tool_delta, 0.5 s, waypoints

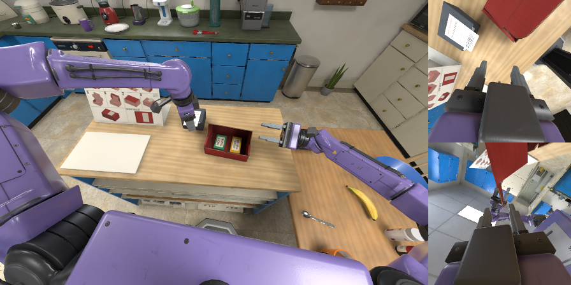R 192 435 347, -97 0 23, -19 58 -79, 40. L -96 422 385, 3 99 13, 29 12 -95, 55. Base. Head 10 56. Camera 654, 0 83 56, 100 0 0

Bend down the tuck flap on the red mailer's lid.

R505508540499499491460 L500500500 B500500500
